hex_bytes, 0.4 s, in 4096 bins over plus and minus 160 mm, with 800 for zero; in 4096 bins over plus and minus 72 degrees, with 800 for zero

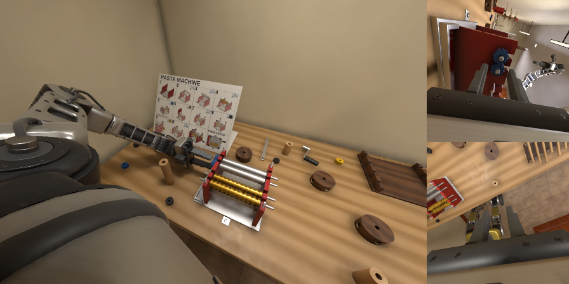R 370 56 24, 0 100 0, 77 0 -64, 31. L -17 386 326, 91 0 -42, 0 -100 0, 37. Base. Head 40 42. Camera 1322, 0 67 74, 100 0 0

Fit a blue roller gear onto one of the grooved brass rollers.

800800800800800800B7A86390A65585581F8A4A8E800800800800800
